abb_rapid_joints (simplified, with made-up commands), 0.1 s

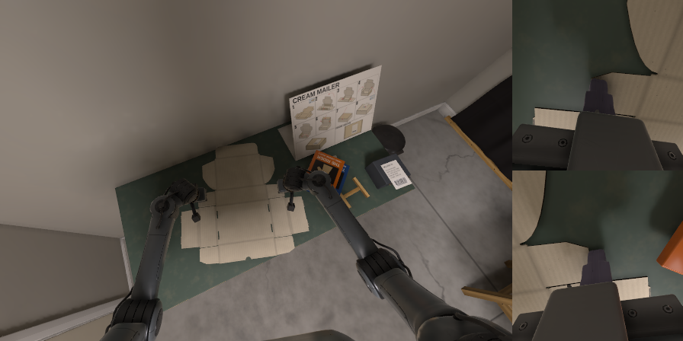R joints 11 14 -21 79 -47 -71 68, 459 -174 14, 14 -1 -99, -2 -100 1, 0. L joints 6 9 -10 81 -35 -75 44, 469 200 17, 14 -1 -99, -2 -100 0, 0. Torso joints 756. Base. Head -8 68. Camera 216 -8 883, 37 -5 -93, -14 -99 0
T_ROB_R: MoveAbsJ [10.6,13.9,-21.3,79.4,-47.0,-71.4,67.5], v10, fine, tool0;
T_ROB_R: g_MoveTo 0.0;
T_ROB_L: MoveAbsJ [6.1,8.7,-10.3,81.1,-35.3,-75.0,44.1], v10, fine, tool0;
T_ROB_L: g_MoveTo 0.0;
Set_torso [755.6];
Set_base [0.0,0.0,0.0];
Set_head [-8.0,68.0];

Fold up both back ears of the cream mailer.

T_ROB_R: MoveAbsJ [10.2,12.9,-19.5,80.7,-48.8,-72.8,67.9], v80, fine, tool0;
T_ROB_R: g_MoveTo 0.4;
T_ROB_L: MoveAbsJ [5.7,8.0,-9.2,82.5,-36.2,-76.1,44.1], v60, fine, tool0;
T_ROB_L: g_MoveTo 0.3;
Set_base [-0.1,0.1,0.0];
